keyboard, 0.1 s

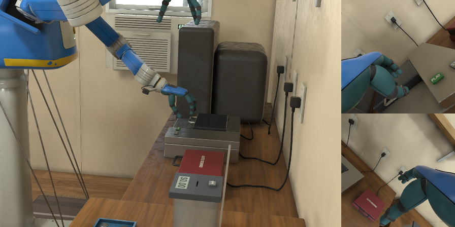R 27 99 1479, 0 100 0, 100 0 -7, 96, tips 15 -12 123, 21 106 124, 4 106 125. L 76 490 1804, 37 93 -5, -92 37 14, 36, tips 15 -21 124, 21 -72 126, 4 -72 125. Base. Camera 630, 1 26 96, 100 -3 0

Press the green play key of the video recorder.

L> a1 f1 s18 j2 x1
